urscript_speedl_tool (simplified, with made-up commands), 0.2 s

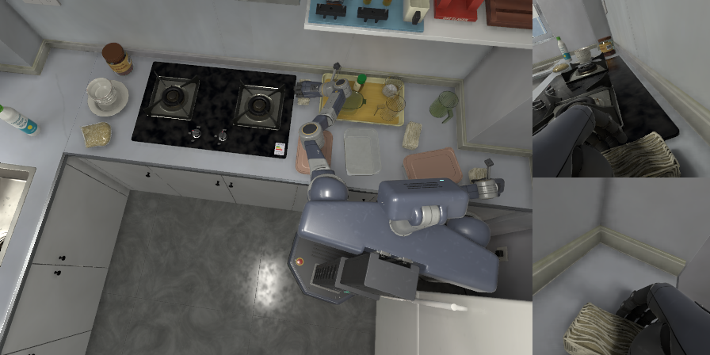R 911 1376 403, 2 93 37, 100 0 -4, 53, tips 15 11 125, 21 79 126, 4 79 126, -12 78 122, -27 81 109. L 146 1369 881, -20 90 40, 97 24 -5, 53, tips 16 -10 125, 21 -77 125, 4 -79 126, -12 -79 122, -28 -82 109. Base. Camera 1422, -3 95 30, 100 3 0

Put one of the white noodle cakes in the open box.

right: speedl(in_tool([0.000, 0.000, 0.000, 0.00, 0.00, 0.00]), a=5)
right: rq_move(154)
right: set_thumb([0.000, -0.010, -0.005])
right: set_index([0.000, -0.008, -0.005])
right: set_middle([0.000, 0.010, -0.004])
right: set_ring([0.000, 0.003, 0.000])
right: set_little([0.000, -0.012, -0.001])
left: speedl(in_tool([0.000, 0.000, 0.000, 0.00, 0.00, 0.00]), a=5)
left: rq_move(127)
left: set_thumb([0.002, -0.051, -0.004])
left: set_index([0.000, 0.000, -0.005])
left: set_middle([0.000, -0.012, -0.004])
left: set_ring([0.000, -0.010, 0.000])
left: set_little([0.000, 0.000, 0.000])
set_base([0.000, 0.000, 0.00])
